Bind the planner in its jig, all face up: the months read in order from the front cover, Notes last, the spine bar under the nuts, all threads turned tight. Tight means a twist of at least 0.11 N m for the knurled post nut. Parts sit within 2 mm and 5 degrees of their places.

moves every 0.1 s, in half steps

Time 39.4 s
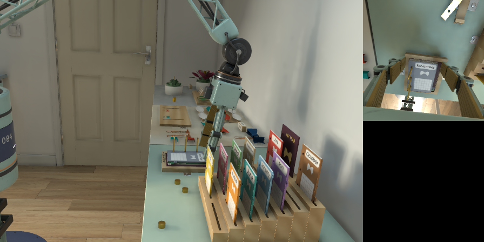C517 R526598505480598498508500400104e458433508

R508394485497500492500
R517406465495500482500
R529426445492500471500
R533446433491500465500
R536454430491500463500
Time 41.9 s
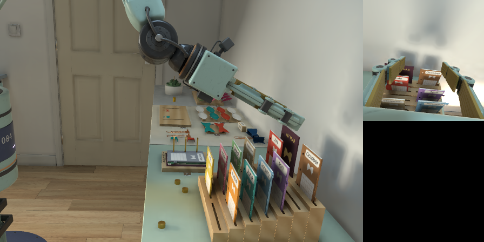C517 R564546429592540502503497400107e430413456

R538512440507492465500
R536536458506494473500
R527552476503496481500
R521558491
R518558497
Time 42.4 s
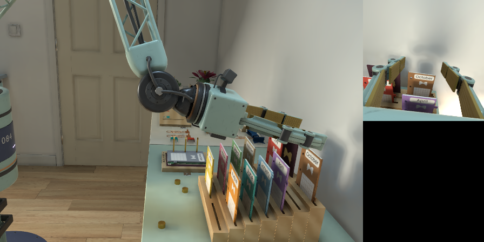C517 R572555420597522509509500400107e440434442

R514552502
R512540500
R508528501500502500500
R504514501
hold
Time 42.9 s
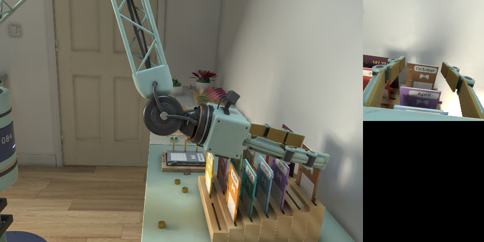C517 R575564420597521508508500400107e445442440

R500500500
R500500500500500500473
hold
hold
hold
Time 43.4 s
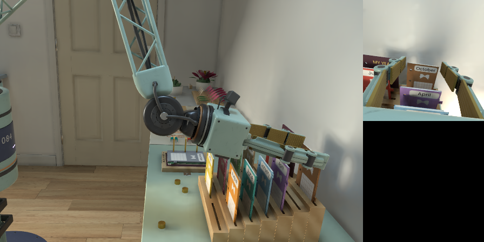C517 R575564420597521508508500400097e445442440

hold
hold
hold
R500476500
R500440500
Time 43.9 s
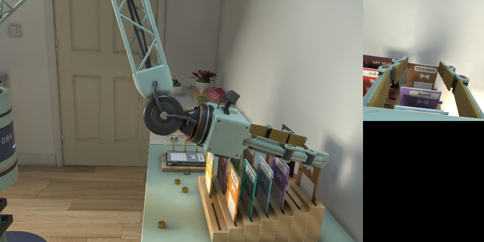C517 R575563420598520508508500400090e445441441

R498408500
R500390500
R500386502500500502500
R499386504498500502500
R490394518497504507500
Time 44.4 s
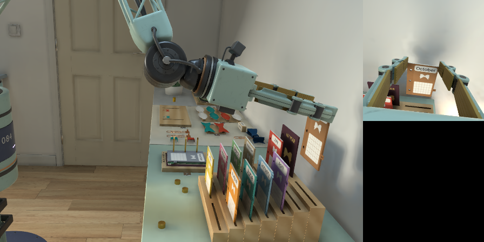C517 R575536420597522508508500400090e433421447

R481408535494508515500
R471430553491512523500
R461462566488514532500
R455490577487512536500
R453508583488512540500
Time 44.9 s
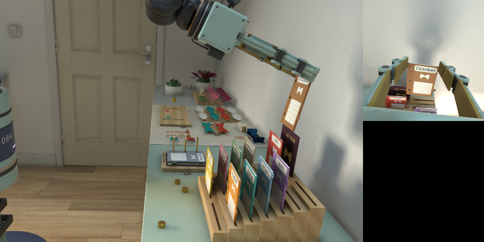C517 R567521434591541497500493400090e418398468

R453520583490510542500
R452530586492508544500
R455534579494508541500
R460536572495506537500
R463538566497504533500
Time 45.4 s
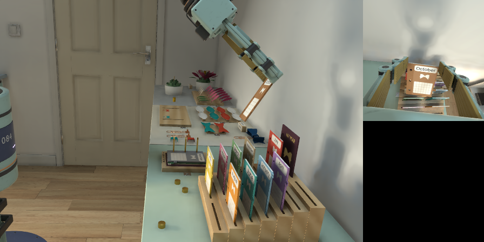C517 R555527455572568486496485401090e412388487

R468538555498502529500
R473538550499500524500
R478534544499500522500
R478534544501500522500
R473542550500500526500
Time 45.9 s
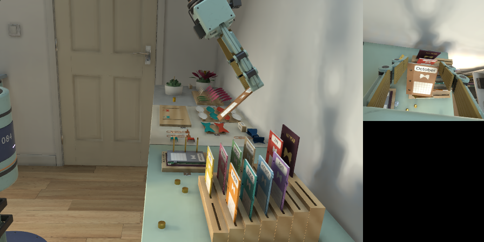C517 R548535467555582485498483401090e414388495

R466554559501502534500
R461566568504502540500
R460570570504500542500
R461574568506498542500
R463578566508500541500
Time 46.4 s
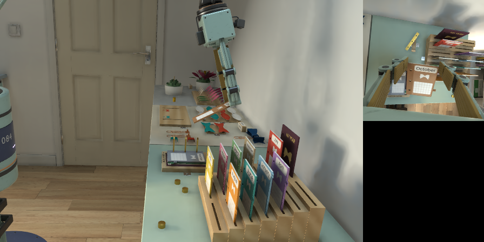C517 R538551484526596486503485401090e425396503

R463582564510500541500
R462582562510498541500
R466584559512498541500
R468586557512498541500
R472588546511498533500
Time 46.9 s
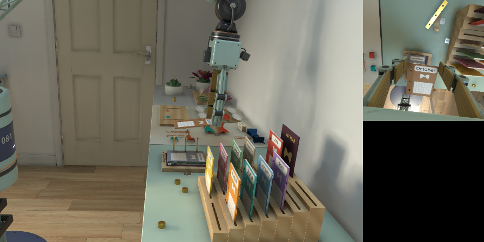C517 R529573500490599494508495400090e445415507

R480582531509500523500
R490570518506500511500
R497552507
R500530500
hold
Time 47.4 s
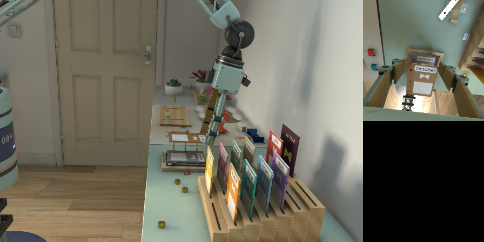C517 R526588505479598498508500400090e455428508

R500502500
hold
R500500500
R500504500
R500512500
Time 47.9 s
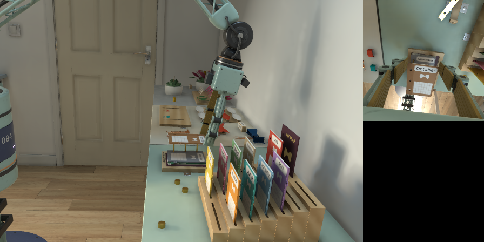C517 R526589505480598498508500400090e455428508

R500526500
R500536500
R500546500
R500550500
R500548500
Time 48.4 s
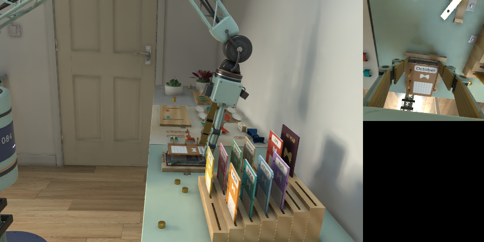C517 R526600505479598498508500400090e459434508

R500540500
R500522500
R500508500
hold
hold
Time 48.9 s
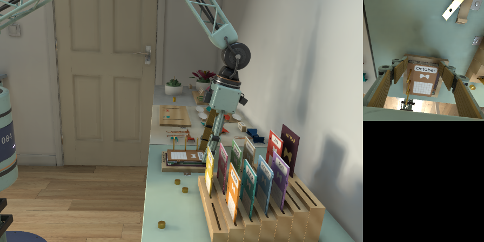C517 R526604505480598498508500400090e461437508

R500502500500500502513
hold
hold
hold
hold
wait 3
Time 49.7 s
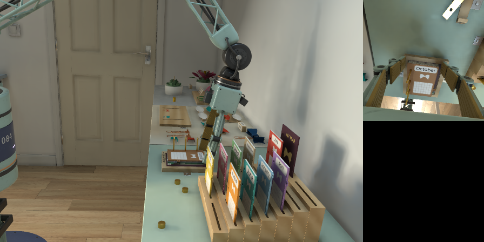C517 R526604505479598498508500400104e461438508

R500464498500500498503
R500426498
R501396494499500494500
R503394490499500490500
R504390483497498482500
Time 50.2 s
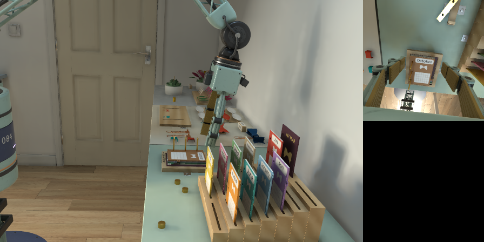C517 R527589504483599498508499400107e452424508

R505390479497498476500
R508400471496496470500
R509408466495496466500
R509416464495496462500
R509424464495496462500
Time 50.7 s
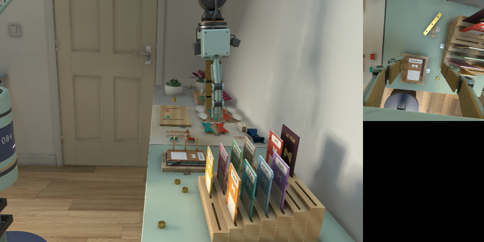C517 R529561496513599494510492401107e429399505

R511430462495496462500
R512438460495496462500
R512444458496496460500
R510448458498496460500
R510456456498496460500
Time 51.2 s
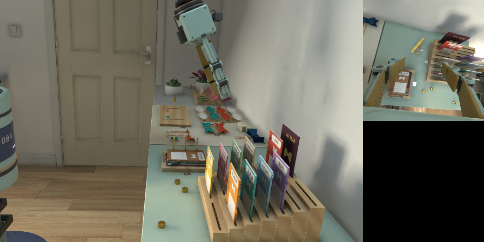C517 R531544485547588492510486402107e410385501

R512464454499496462500
R513476452501496462500
R515484447503494461500
R516500443504494461500
R516514443506496461500
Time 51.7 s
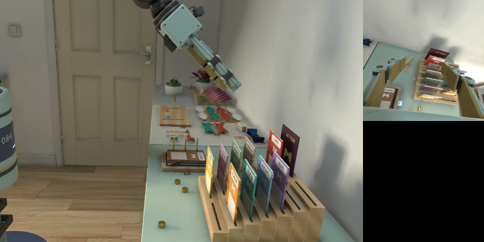C517 R535538473574567495509483402107e407384491

R516530441510496460500
R514544443512496460500
R512556446513498464500
R513564452514498468500
R512566456514498470500
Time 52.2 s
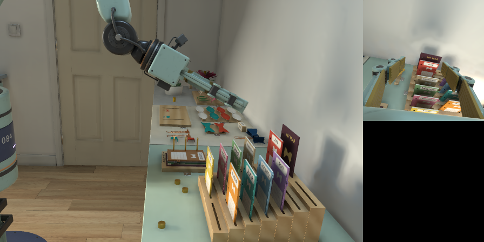C517 R538549459591541503508491401107e425403470

R512572458514498472500
R513574462512498474500
R520574469509500480500
R530572482508500485500
R531556491
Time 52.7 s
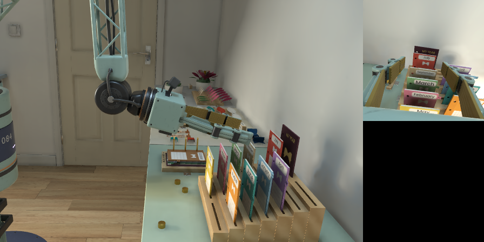C517 R542567451597523508508500400107e444431452

R526540496
R516518500
hold
hold
R500500500500500500500
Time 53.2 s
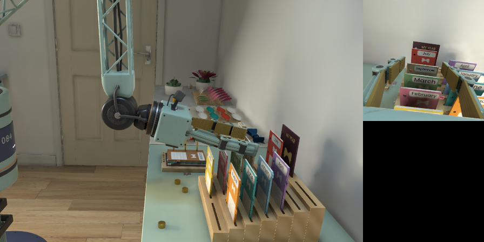C517 R546572451597521508508500400107e448438451

R500502500
hold
R500500500500500500473
hold
hold
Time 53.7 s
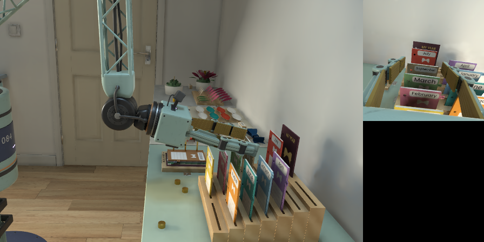C517 R546572451597521508508500400106e448438451

hold
hold
hold
R500498500
R500472500
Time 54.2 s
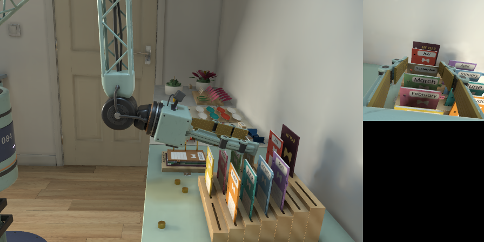C517 R546572451597521508508500400090e448438451

R500438500
R500408500
R500396500
R497392508497500505500
R494392515493502509500
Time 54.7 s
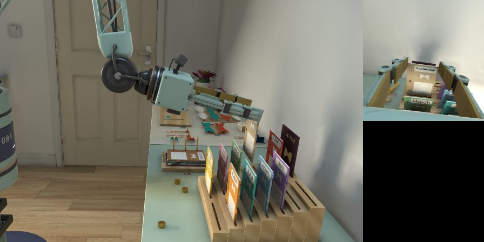C517 R546547451597523508508499400090e435418458

R492404525490504516500
R489420536487504522500
R486432544486506526500
R483440549484506533500
R479450553485506536500
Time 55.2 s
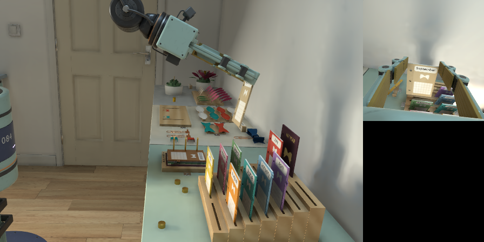C517 R542528462590543500505489401090e413391478

R478464556487506538500
R480480557489506538500
R482498555494506539500
R481510551496506539500
R482522545497504537500
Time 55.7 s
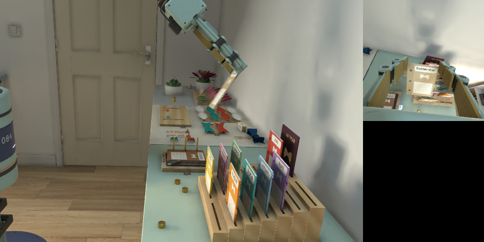C517 R537526476570571492505484402090e399379496

R486530540497504535500
R486542540499504536500
R484552545501504538500
R484556545501502538500
R484564543504502540500
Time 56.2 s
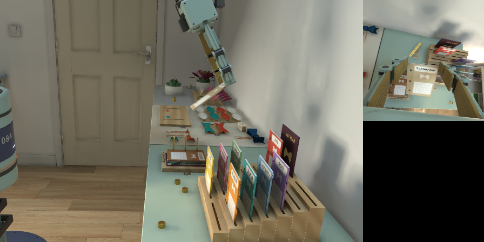C517 R533538487543590490507486401090e406383503

R484570541504502540500
R487576536503502538500
R487580536503502538500
R487584534505504538500
R487588534505502538500
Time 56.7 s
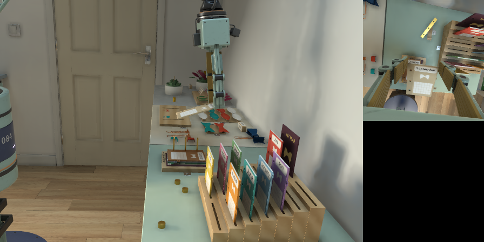C517 R529558497509599493508492401090e427398506

R487592534507502537500
R488594532507502537500
R488596528507502535500
R491588522506502525500
R494578513504502514500
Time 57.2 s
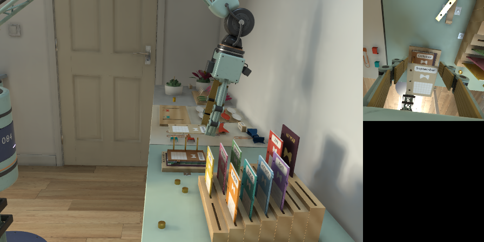C517 R526582504479598498508499400090e451422508

R499556504
R500540500
R500518500
R500506500
hold
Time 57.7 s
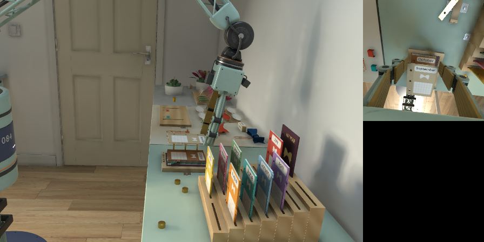C517 R526589505480598499508500400090e455428508

hold
R500508500
R500516500
R500528500
R500536500
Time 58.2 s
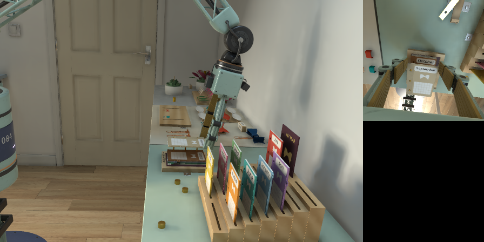C517 R526593505479598499508500400090e456430508

R500546500
R500548500
R500542500
R500530500
R500514500
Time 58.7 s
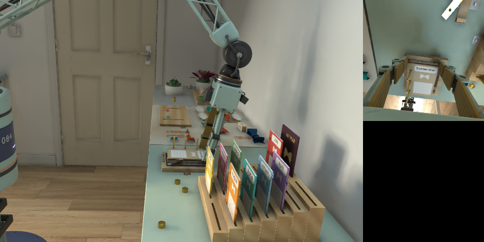C517 R526603505479598499508500400090e460437508

hold
hold
R500502500500500500513
hold
hold
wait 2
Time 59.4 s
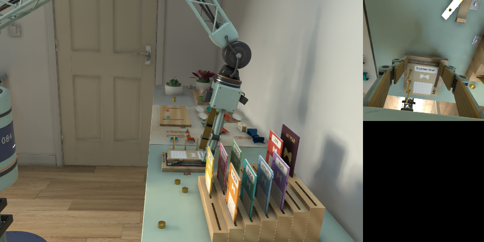C517 R526603505480598499508500400094e460437508

hold
hold
hold
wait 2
R500464500
R500428500500500500503
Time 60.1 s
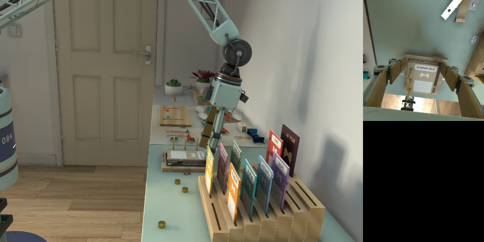C517 R526599505480598499508500400104e460435508

R499398496498498498500
R500400488497498494500
R499408468496498484500
R499422448492496473500
R501444435491494467500
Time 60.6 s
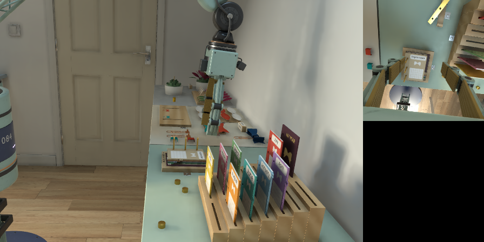C517 R526576497495600494510495401107e445415506

R501458433491494465500
R500466429493494463500
R500468429493494463500
R500470427495492462500
R499476425495494462500
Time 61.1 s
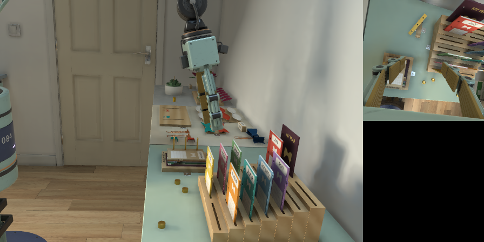C517 R526568478528595490513485402107e427399498

R499476423497494462500
R501480421499494462500
R500486417501496462500
R500488417504496461500
R500490417507496463500
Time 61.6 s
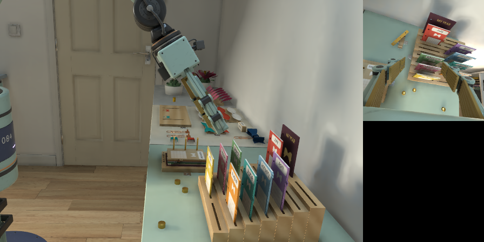C517 R526563457559580492511482402107e419394484

R498498417507496463500
R500504419509498462500
R500508417511498462500
R500512419513498462500
R499516423515498462500
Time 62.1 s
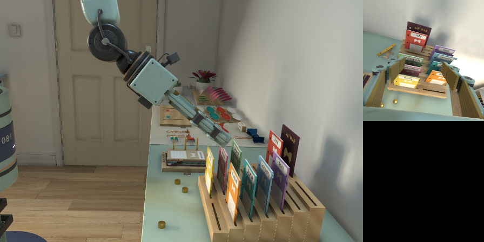C517 R525564437582557500509488401107e420403459

R499520425515500462500
R500522427515500462500
R502526431515498462500
R504530433513498462500
R515540447512498468500
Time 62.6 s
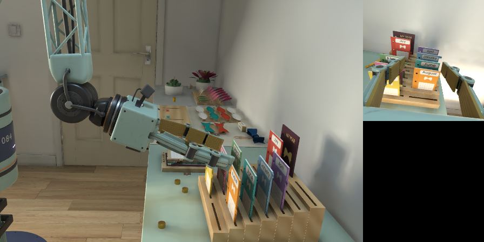C517 R526570419595529507508498400107e426427430

R525548466509500477500
R530546484504500487500
R526532496
R516518500
hold
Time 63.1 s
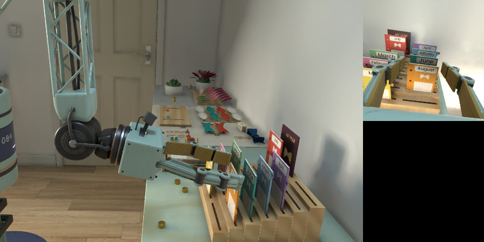C517 R531578416597521508509500400107e433444421

hold
hold
R502500500500500500473
hold
hold
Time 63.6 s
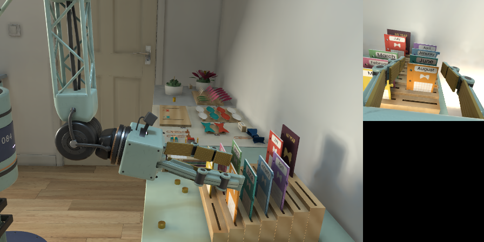C517 R531578416597521508508500400102e434444422

hold
hold
hold
R500494500
R500466500
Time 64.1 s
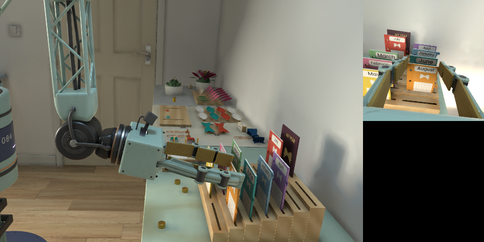C517 R531577416597521508508500400090e433444422

R500430500
R498404502
R499394504498500502500
R499392510497502507500
R501396520495502511500
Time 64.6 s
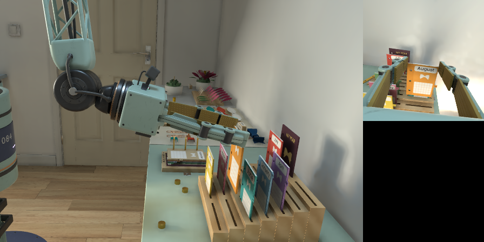C517 R531551418597524507507499400090e423422432

R499412535492504517500
R499426547489506522500
R499446561486506528500
R496466569484506533500
R497484575485506536500
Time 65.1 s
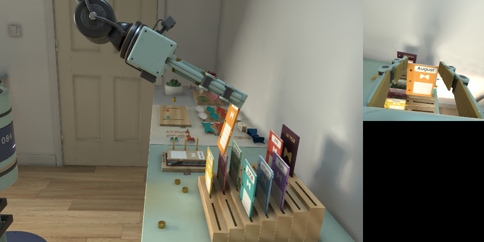C517 R531536432589545499504490401090e410395457

R495494579485506538500
R496504583488506540500
R496510583490506540500
R496518581492506540500
R494524582494504539500
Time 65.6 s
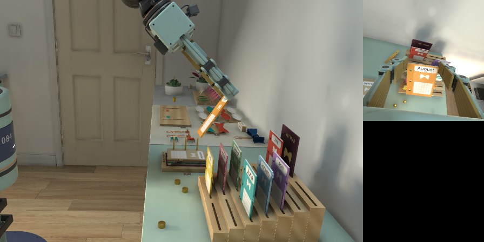C517 R529539454569572489504481402090e404384482

R496526571497502533500
R498524553498502527500
R497524539499502520500
R496524539501502518500
R498524543501502520500
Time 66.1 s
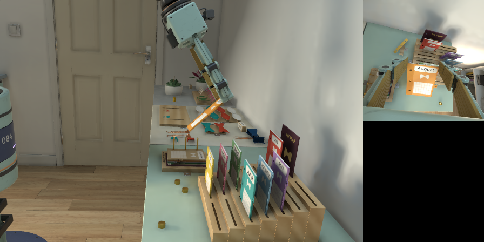C517 R529544467551585487506481402090e407384493

R493542562502502530500
R498548569501502536500
R498554571504504540500
R496556571505502538500
R496560567507502537500
